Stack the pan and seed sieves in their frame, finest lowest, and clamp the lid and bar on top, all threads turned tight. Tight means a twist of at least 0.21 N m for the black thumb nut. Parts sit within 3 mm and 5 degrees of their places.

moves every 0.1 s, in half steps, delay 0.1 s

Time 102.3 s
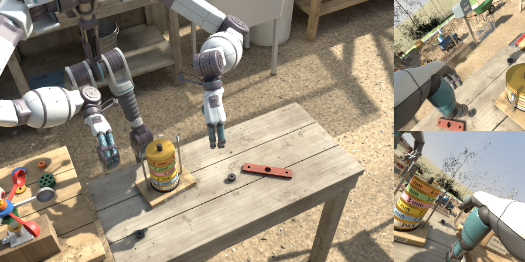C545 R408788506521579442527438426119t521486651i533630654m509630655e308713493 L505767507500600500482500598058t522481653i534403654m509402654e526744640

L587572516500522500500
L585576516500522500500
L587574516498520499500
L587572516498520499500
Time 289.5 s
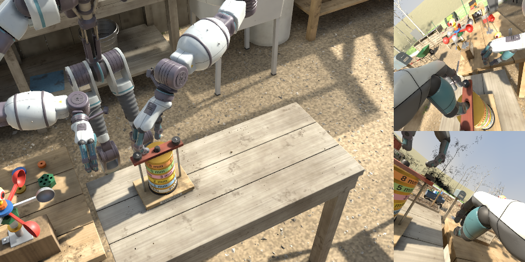C545 R392788496512579439516438423011t522542654i533574654m509574654e268743528 L451761501500600500558500582048t522476653i534408654m509408654e535690614

L567512535500466500500e526500565
L559512533500470500500
L545510524500478500500
L529508515501486498500
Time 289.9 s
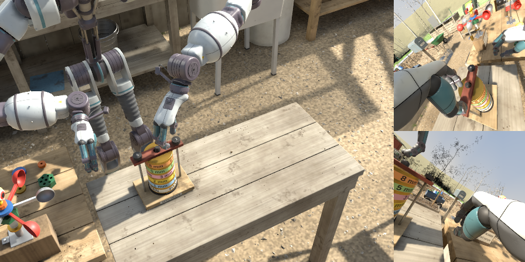C545 R392788496512579439515438423011t522542654i533574654m509574654e268743528 L464763508500600500537501593048t522476653i534408654m509408654e540691626

L515504507
L504502501503498499500
hold
L498500499500500500500
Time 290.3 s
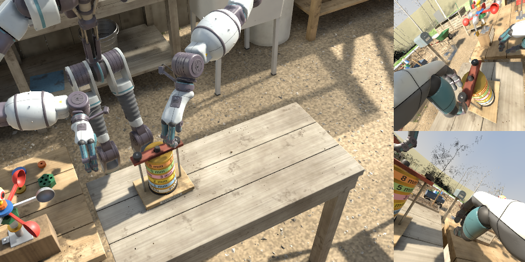C545 R392788496512579439515438423011t522542654i533574654m509574654e268743528 L467764509500600500533500595048t522476653i534408654m509408654e540691628

Lm500501500
L501508503t499496500i500503500m500504500
L502516501t499495500i500504500m500505500
L502520501i500504500m500505500
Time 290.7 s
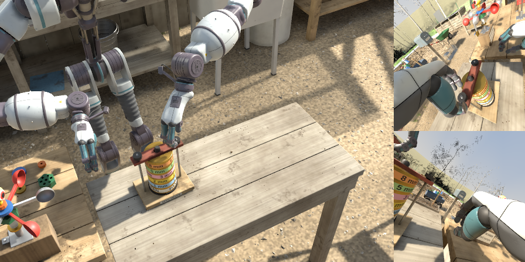C545 R392788496512579439515438423011t522542654i533574654m509574654e269743528 L467765510500600500533500594044t522474653i534410654m509410654e540692628

L500516500t500496500i500504500m500504500
L500510500t500494500i500507500m500506500
L500506500t500491500i500509500m500508500
L500504500t500490500i500510500m500505500
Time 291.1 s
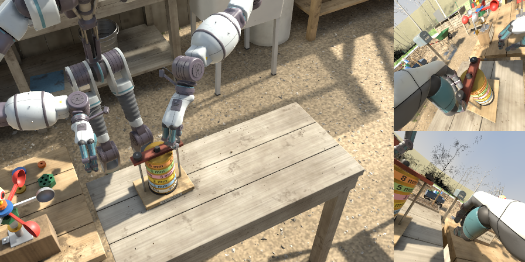C545 R392788496512579439515438423011t522542654i533574654m509574654e269743528 L467768510500600500533500594031t521468653i534416654m509417654e540693628

Lt500502500i500504500m500505500
Lt500498499i499500500m500502499
Lt502484495i499507497m499508496
Lt503469490i498513496m499513494
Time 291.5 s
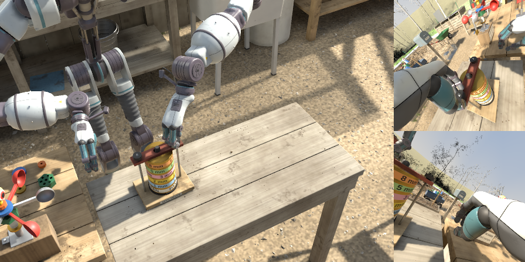C545 R392788496512579439515438423011t522542654i533574654m509574654e269743528 L467768510500600500533500594026t521467653i533421655m509421654e540693628

Lt504462486i498517494m499516493
hold
Lm499517493
L501500498500518500500i497517494
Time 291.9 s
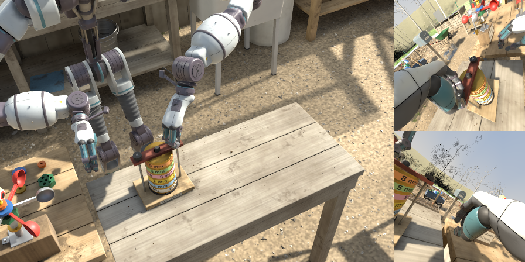C545 R392788496512579439515438423011t522542654i533574654m509574654e269743528 L467768510500600500533500594022t522464653i534422654m509421654e540693628

L501500498500542500500
L501500498500558500500
L501500498500562500500
L499500497500546500500
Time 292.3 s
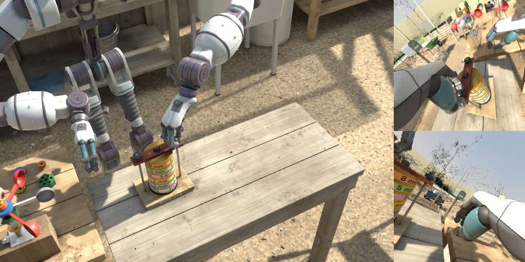C545 R392788496512579439515438423011t522542654i533574654m509574654e269743528 L467768510500600500559500581020t526463653i533422654m508424653e539693626

Lt497466486i498518494m500514494
L497500501500506500500
Lt493466486m501512495e499494497
hold
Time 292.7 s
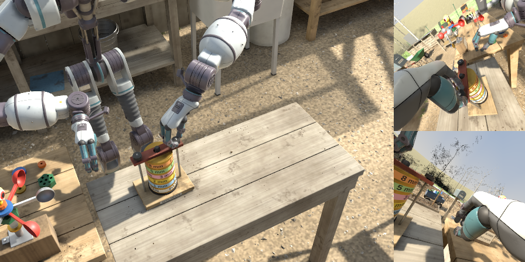C545 R392788496512579439515438423011t522542654i533574654m509574654e269743528 L467768510500600500571500571018t529462652i534421654m507425653e539693625

hold
L496500501500526500500t492466486
L497500501501546498500
L496502501502538501500t491467486
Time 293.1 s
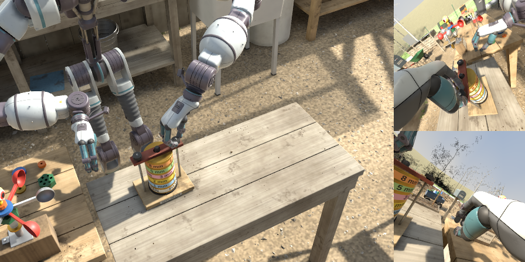C545 R392788496512579439515438423011t522542654i533574654m509574654e269743528 L467768510500600499578501563018t529462652i534421654m508426653e538695623

L496502501502518501500
Lt488466486i497520493m500509495
L496500505
Rt500498499i501502500m500502500 L496500505501500498500t496476492i498515495m500507497
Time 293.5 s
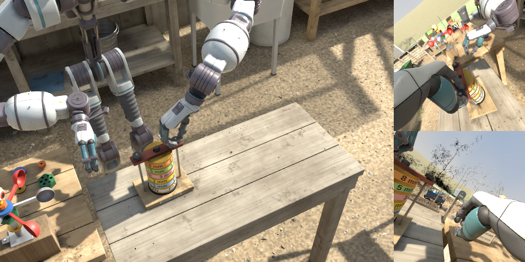C545 R392788496512579439515438423011t522542654i533574654m509574654e269743528 L467768509499600500584501554018t530462652i534420655m508427653e537696622

Rt500495499i501505500m500505500 L497500503501486498500t496491498i499505499m500503499
Rt500491500i500508500m500508500 L497500501500474500500t500501500i499500500m501500500e507482513
Rt500489500i500510500m500510500 L497500503500478500500i500499500m500499500
Rt500489500i500511500m500511500 L497496503t500500499i500499500
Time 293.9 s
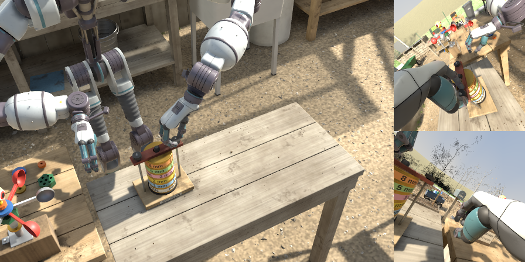C545 R392789496512579439515438423023t521536653i534580654m509580654e269743528 L467768509500600500577500564022t530465653i534420655m508426653e538693624

Rt500489500i500511500m500511500 L497488501i500499500m500499500
Rt500489500i500511500m500511500 L500478500t500501500i500498500m500498500
Rt500488500i500511500m500511500 L500472500t499505500i500494500m501493500
Rt500488500i500511500m500511500 L501472503t495509501i500492500m501488501
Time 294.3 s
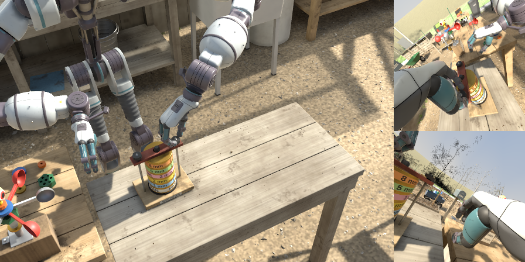C545 R392788496512579439515438423050t521523653i534594654m509594654e269743528 L467765510500600500576500565025t529465652i534418655m508423654e539692624

L506462506497500503500t494511501i500490500m501486501
L518452516494498506500t494511501i500489500m500486501
L540468540487498515500t496511500i500489500m500488500e523506582
L560492563481498521500t498511500i499489500m500488500e526532621
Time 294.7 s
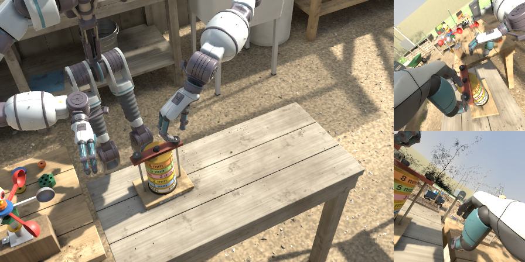C545 R392789496512579439515438423069t521513653i534603654m509603654e268743528 L469757511497600497575504566052t523478654i534405655m509407655e541691633

L573514575477498526500t499512500i499489500m500489500e522552641
R501498503500500500500 L575518575477498526500t499510500i500491500m500491500e511558640
L574522573477498526500i500495500e501556634
L570522572475498526500t500502500e492552627
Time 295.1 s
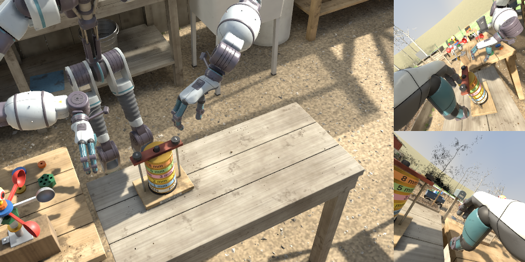C545 R392788496513579440516438423069t521513653i534603654m509603654e268743528 L483758525480596481572528564078t521491654i534392655m509394655e544701661

L570524572475498526500m500499500e485548617
L570526572477498526500e483544604
L564520564480498523500e481536582
L552520554483498520500e483526562
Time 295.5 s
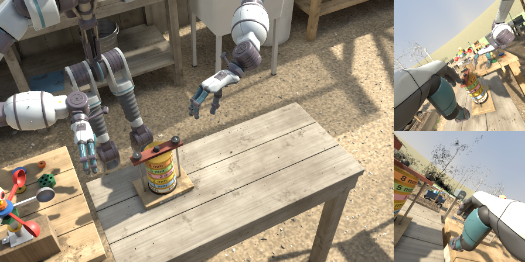C545 R392788496513579440515438423069t521513653i534603654m509603654e268743528 L494761537465587466565549559080t522492654i534392655m509392655e542708678

L537512536487500515500e488518540
L520512523493500508500e490516524
L508508509
L503500503499500502500
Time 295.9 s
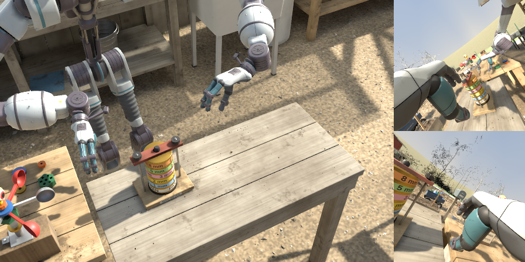C545 R392788496512579440515438423069t521513653i534603654m509603654e268743528 L502763545455579458558561554080t522492654i534392655m509392655e539713689

R500502500
L500504500
hold
hold
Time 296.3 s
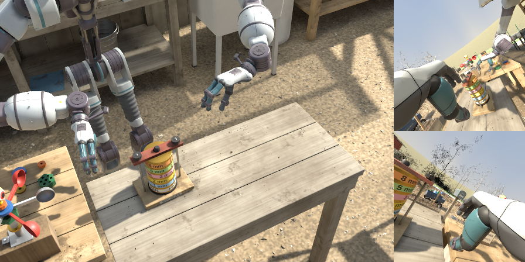C545 R392788496512579440515438423069t521513653i534603654m509603654e268743528 L502763546455579458558562554080t522492654i534392655m509392655e539713689

hold
L498502499
hold
hold
hold
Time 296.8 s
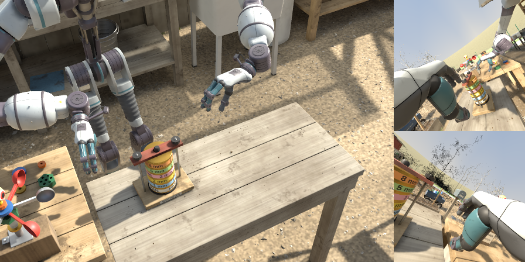C545 R392788496512579440515438423069t521513653i534603654m509603654e268743528 L502764545455579458558562554080t522492654i534392655m509392655e539713689

hold
hold
hold
hold
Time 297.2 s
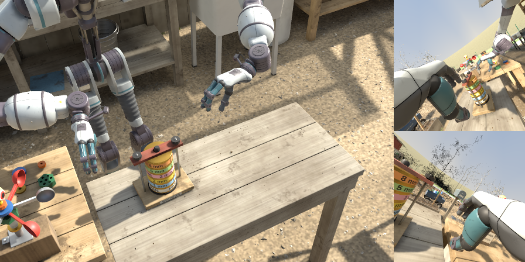C545 R392788496512579440515438423069t521513653i534603654m509603654e268743528 L502764545455579458558562554080t522492654i534392655m509392655e539713689

hold
hold
hold
hold
